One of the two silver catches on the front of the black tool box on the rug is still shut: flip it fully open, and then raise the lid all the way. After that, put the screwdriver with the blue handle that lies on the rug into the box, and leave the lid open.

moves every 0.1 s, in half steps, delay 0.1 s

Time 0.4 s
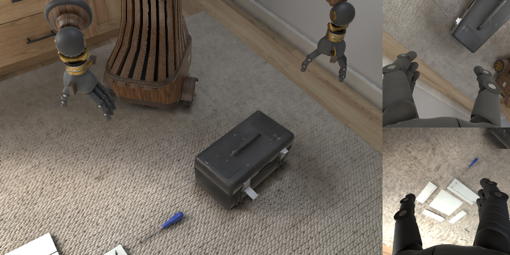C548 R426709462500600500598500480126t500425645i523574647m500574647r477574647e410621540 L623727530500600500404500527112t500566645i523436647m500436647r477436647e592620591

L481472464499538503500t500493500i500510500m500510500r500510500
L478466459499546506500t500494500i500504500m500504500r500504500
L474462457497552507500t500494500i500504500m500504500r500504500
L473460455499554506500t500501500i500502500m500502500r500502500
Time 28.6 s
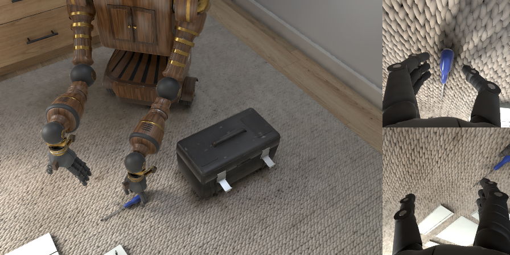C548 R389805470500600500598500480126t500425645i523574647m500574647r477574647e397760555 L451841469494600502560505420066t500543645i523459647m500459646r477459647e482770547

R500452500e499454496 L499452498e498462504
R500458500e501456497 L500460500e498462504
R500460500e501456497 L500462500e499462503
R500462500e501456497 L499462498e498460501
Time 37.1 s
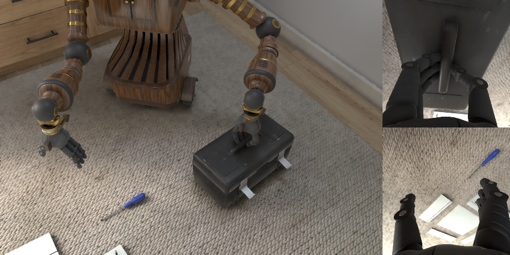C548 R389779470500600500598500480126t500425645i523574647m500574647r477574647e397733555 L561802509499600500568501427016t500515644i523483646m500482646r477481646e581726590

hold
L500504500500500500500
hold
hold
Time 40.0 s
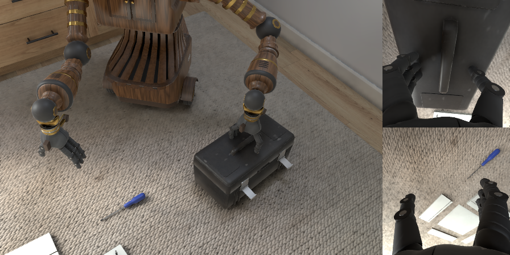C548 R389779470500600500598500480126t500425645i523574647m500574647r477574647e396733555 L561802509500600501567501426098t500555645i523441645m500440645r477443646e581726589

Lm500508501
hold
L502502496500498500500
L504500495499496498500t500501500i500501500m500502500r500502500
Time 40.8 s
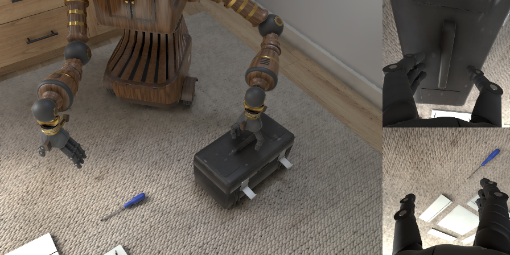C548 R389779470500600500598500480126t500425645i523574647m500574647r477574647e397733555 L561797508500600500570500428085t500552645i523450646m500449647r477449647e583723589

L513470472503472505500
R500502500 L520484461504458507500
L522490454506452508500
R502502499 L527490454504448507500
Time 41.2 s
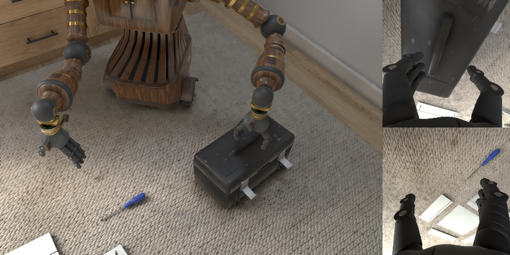C548 R389779470500600500598500480126t500425645i523574647m500574647r477574647e397733555 L564791501495600503585505448088t500553645i523448647m500448647r477448647e584720583

L527490451504448507500
L526492449506448508500
L526492452506448508500
L525494455504448507500
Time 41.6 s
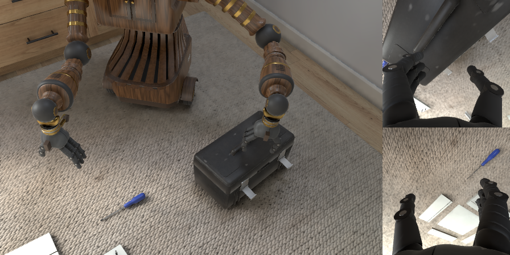C548 R389779469500600500598500480126t500425645i523574647m500574647r477574647e397733555 L570788490487599504598513487088t500553645i523448647m500448647r477448647e578724575

L522498457503450505500
L520502461502452506500
L517502465503454508500
L518502466504454507500
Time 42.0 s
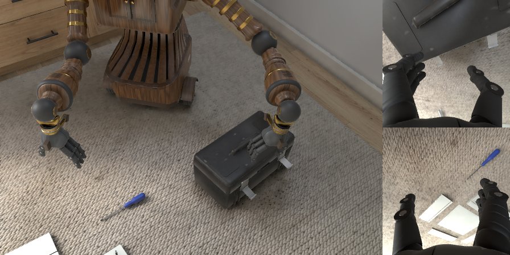C548 R389779470500600500598500480126t500425645i523574647m500574647r477574647e397733555 L575788481481598501595518525088t500553645i523448647m500448647r477448647e574726566

R501504497 L518504469503460505500
L515504476502468503500
R500502500 L511504483502476503500
L507502488501484502500
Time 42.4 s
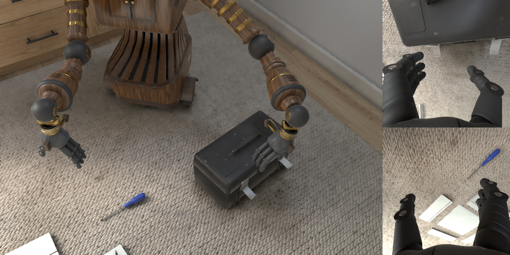C548 R389779470500600500598500480126t500425645i523574647m500574647r477574647e397733555 L578788475477597498583521551088t500553645i523448647m500448647r477448647e570726559

L503502493
hold
hold
L499502498
hold
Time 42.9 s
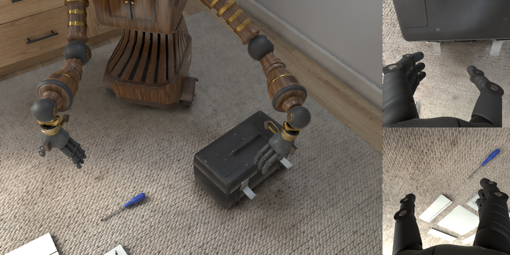C548 R389779470500600500598500480126t500425645i523574647m500574647r477574647e397733555 L579788474477597497581521555088t500553645i523448647m500448647r477448647e569725558

Li500515500m500494500r500515500
Li500513501
Li500515500m500494501r500513500
R499500498 Li500515499m500495501
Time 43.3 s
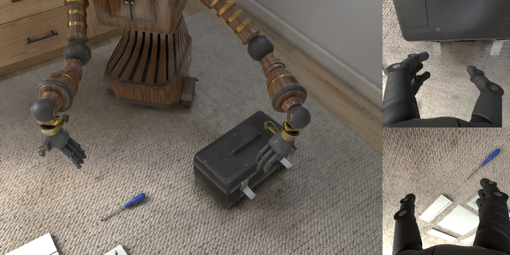C548 R389779470500600500598500480126t500425645i523574647m500574647r477574647e397733555 L579788474477597497581521555092t500553645i523459647m500443647r477460647e569726558

Li500515498m500495500
R498502501 L499502498i500515497m500495500
R498502501 Li500515496m500494500
L499502498i500514496m500495500
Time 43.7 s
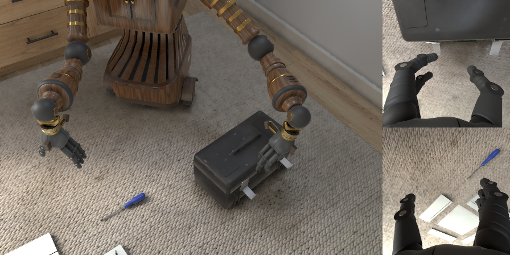C548 R389779470500600500598500480126t500425645i523574647m500574647r477574647e397733555 L579788474477597497581521555099t500554645i523477645m500437647r477464647e569726558

Li500514495m500495499
Li500513494m500496499
Li500513494
Li500512493m500498500
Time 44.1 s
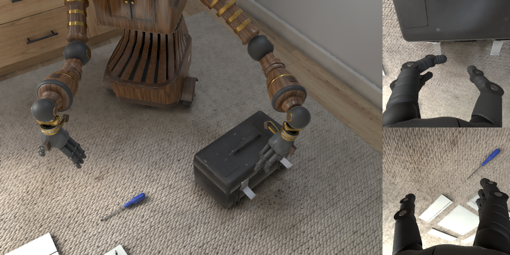C548 R389779470500600500598500480126t500425645i523574647m500574647r477574647e396733555 L578788473477597497581521555105t500554645i523494638m500431647r477464647e569726558

R502502499 Li500512492
Li500511492
Li500510492
Li500508494
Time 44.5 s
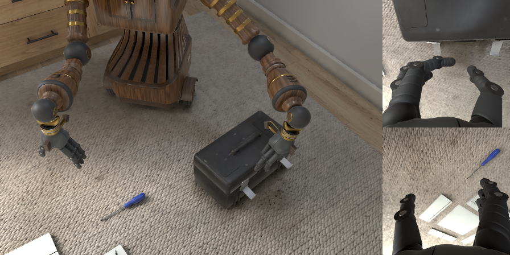C548 R389779469500600500598500480126t500425645i523574647m500574647r477574647e397733554 L578788474477597497581521555107t500554645i523508629m500429647r477464647e569726558

hold
L500500500
L503500501
hold
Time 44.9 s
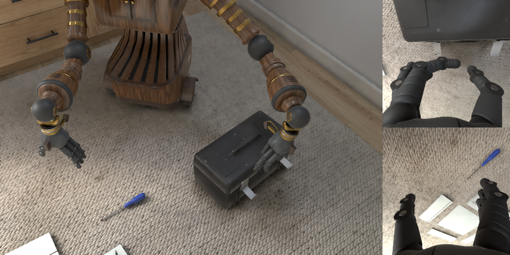C548 R389779470500600500598500480126t500425645i523574647m500574647r477574647e396733555 L578788474477597497581521555107t500554645i523514625m500429647r477464647e569726558

hold
hold
R498504501 L500506500
R498514501e499512498 L500516500e506508501
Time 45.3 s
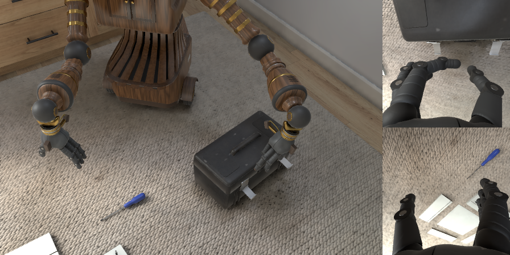C548 R389779469500600500598500480126t500425645i523574647m500574647r477574647e397732554 L579788474477597497581521555107t500554645i523514625m500429647r477464647e570725558

R498530501e499526498 L500528500e506524501
R498544501e499536498 L498542497e504534499
R500550500e499538498 L499550498e502538499
R500550500e499538498 L500550500e503538501
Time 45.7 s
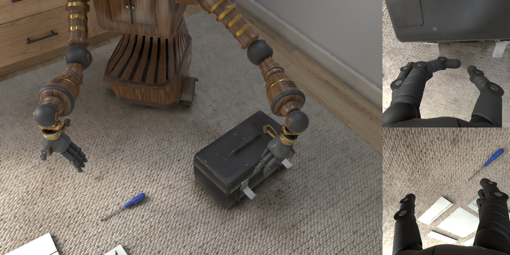C548 R389786470500600500598500480126t500425645i523574647m500574647r477574647e396738555 L578795474477597497581521555107t500554645i523514625m500429647r477464647e569731558

R500542500e501536497 L502544499e506534501
R500538500e501536497 L502538499e506534501
R500540500e501536497 L499538498e506534501
R498540501e499536498 L498540497e504534499
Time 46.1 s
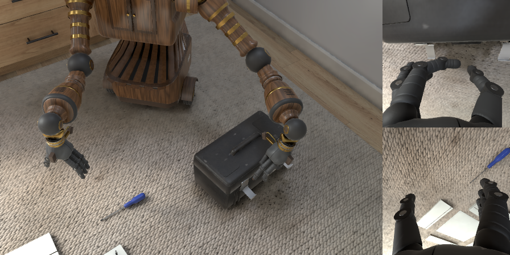C548 R389796470500600500598500480126t500425645i523574647m500574647r477574647e397747555 L579805474477597497581521555107t500554645i523514625m500429647r477464647e569740558

R497538499e498536497 L498538497e504534499
R499540498e499536496 L499540498e506534501
R500540500e501536497 L500542500e507534503
R502538499e501536497 L502540499e507532503
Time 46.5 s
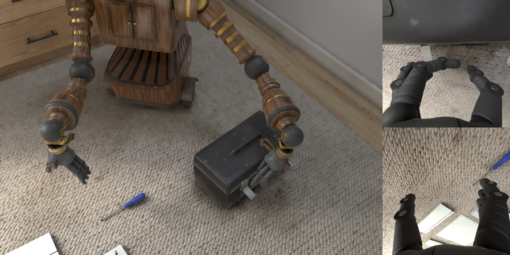C548 R389805470500600500598500480126t500425645i523574647m500574647r477574647e396756555 L578813474477597497581521555107t500554645i523514625m500429647r477464647e569749558

R502534499e501536497 L502534499e509532503
R500524500e502532496 L501524502e513526506
R502512499 L502512503
hold
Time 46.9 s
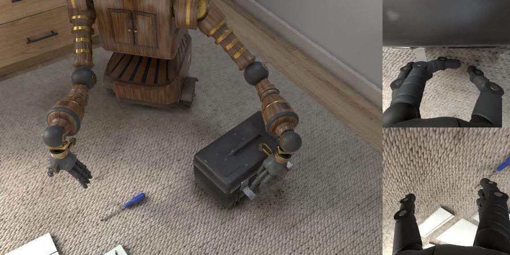C548 R389811470500600500598500480126t500425645i523574647m500574647r477574647e396764555 L578820474477597497581521555107t500554645i523514625m500429647r477464647e569757558

hold
L501504497
R498502501 L499502498
R499502498 L500504500
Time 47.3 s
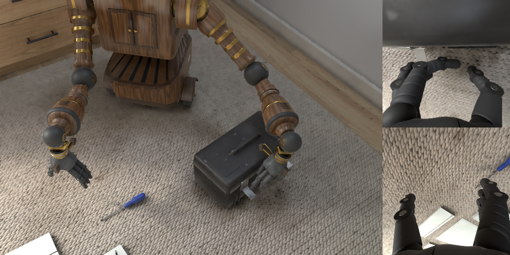C548 R389811470500600500598500480126t500425645i523574647m500574647r477574647e397764555 L578819474477597497581521555107t500554645i523514625m500429647r477464647e569757558

R502502499 L503518505498498501500
R503502498 L501532509495496503500
L494536513490494507500
L489534517488492508500
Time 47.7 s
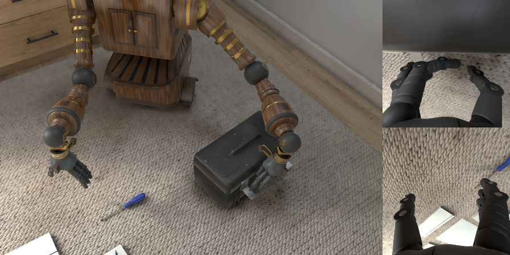C548 R389811470500600500598500480126t500425645i523574647m500574647r477574647e397764555 L578824475475597494579524556107t500554645i523514625m500429647r477464647e570758560

L488524515493490504500
L489514512502488499500
L491506508506490494500
L494504502507494493500
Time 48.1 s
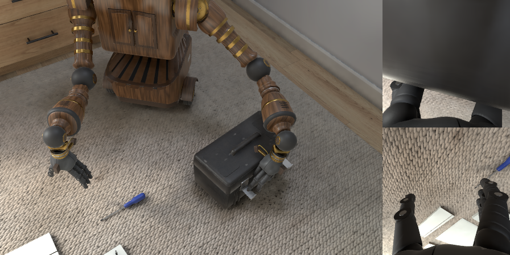C548 R389811470500600500598500480126t500425645i523574647m500574647r477574647e397764555 L576828478475596489574527562107t500554645i523514624m500429647r477464647e573759567

L494506502510498493500
L495506503512498492500i500498501
R499502498 L495508503513500491500i500497502m500503501
R500502500 L493508504515500490500i500496503m500506502
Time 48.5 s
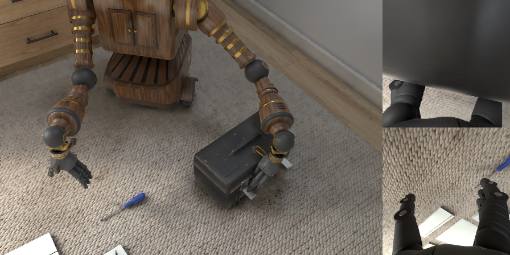C548 R389811470500600500598500480126t500425645i523574647m500574647r477574647e397764555 L576827479479598495574519565111t500554645i523514624m500426645r477464647e571760565

L492508503514500488500m500511504
L491508501516500487500i500499500m500514505
L491510501517500486500
L491514501518500488500i500502498m500506503
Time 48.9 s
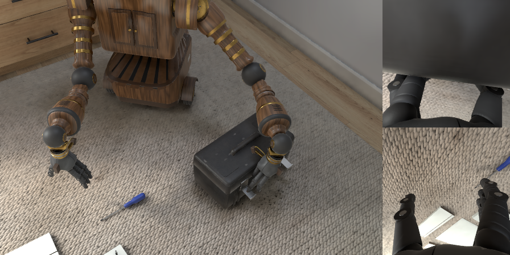C548 R389811470500600500598500480126t500425645i523574647m500574647r477574647e397764555 L576826478485599502574510566111t500554645i523513626m500425645r477464647e568761561

L492518503518498488500i500503497m500509504
L493518504519498485500i500505496m500510505
R498502501 L493516504520500482500i500506494m500513505
R497502502 L491518504521500484500i500507492m500515505
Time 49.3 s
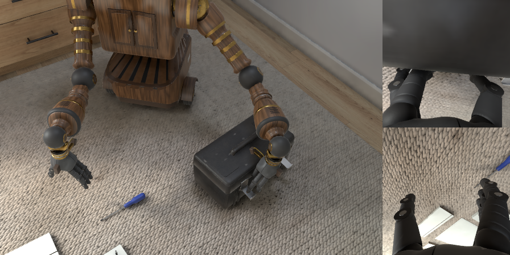C548 R389811469500600500598500480126t500425645i523574647m500574647r477574647e397764554 L576824478489599509574502567113t500554645i523514626m500423645r477464647e565762557

R500504500 L490522507521500484500
R505504497 L495526511521500484500i500499499
R507504496 L496528512i500495502m500511504
R505504497 L498530511i500492505
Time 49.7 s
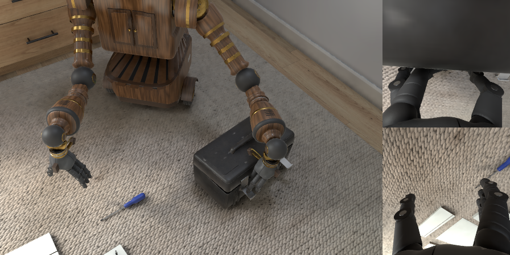C548 R389811470500600500598500480126t500425645i523574647m500574647r477574647e396764555 L575823477494599514574495567110t500554645i523517622m500427645r477464647e561762553

L498530511i500491505
Li500493505
Li500498502
L497530509509500492500i500501500m500508503
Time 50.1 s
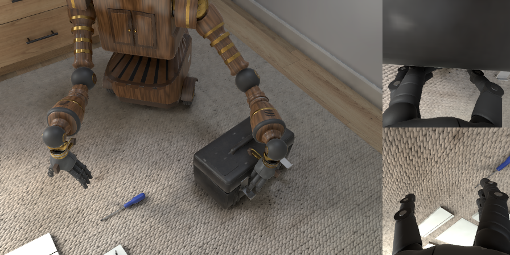C548 R389811469500600500598500480126t500425645i523574647m500574647r477574647e397764554 L575823477494599515574495567111t500554645i523508628m500425645r477464647e561762552

L498530511505502497500i500502498m500502501
L498528508500506500500t500501500i500500499m500500501r500499500
R499504498 L498526508493506504500t500503500i500498501m500500501r500497500
L496522505489506509500t500505500i500496502r500495500
